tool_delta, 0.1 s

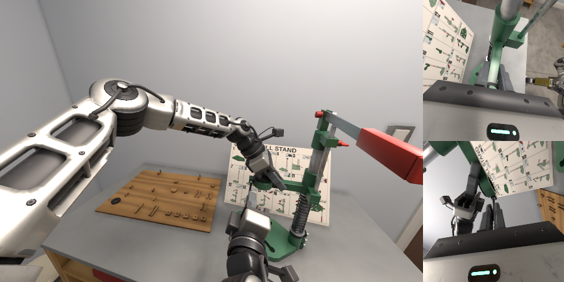R 106 275 303, 30 -2 95, -22 97 9, 4. L 209 268 358, 64 74 -19, -30 1 -95, 20. Base. Head 22 20. Camera 510, 0 34 94, 100 0 0

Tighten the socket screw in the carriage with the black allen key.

R499501500499500550496 L500500500500500500480 B500500500
